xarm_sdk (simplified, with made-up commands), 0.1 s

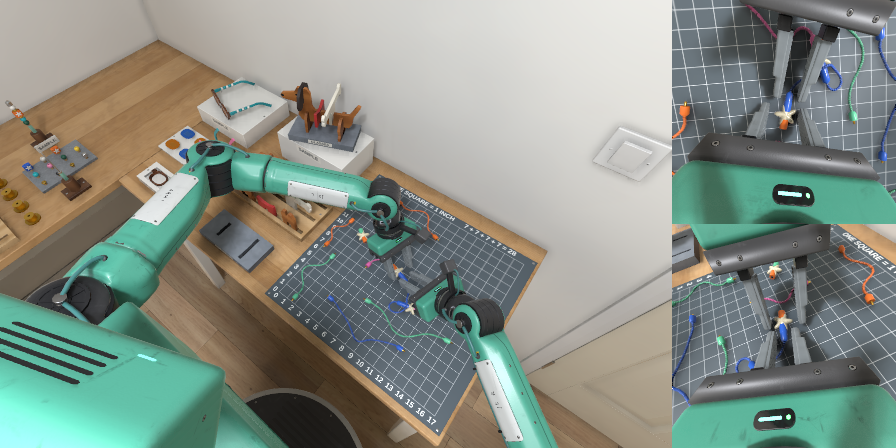R 569 -15 826, 21 79 -58, 97 -26 0, 22. L 582 20 825, -9 -40 -91, -97 25 -1, 43. Base. Camera 183 -135 1637, 41 37 -83, 63 -77 -3
right.set_servo_cartesian([569.2, -15.5, 825.5, 179.7, -54.6, 75.2])
right.set_gripper_position(174)
left.set_servo_cartesian([581.9, 19.8, 825.2, -179.5, -24.1, -104.6])
left.set_gripper_position(331)
base.move(0.0, 0.0, 0.0)

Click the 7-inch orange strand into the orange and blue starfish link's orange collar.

right.set_servo_cartesian([569.5, -17.1, 840.7, 179.5, -52.7, 75.4])
left.set_servo_cartesian([592.3, 22.6, 843.1, -179.6, -25.8, -104.5])
base.move(-0.1, 0.0, 0.0)
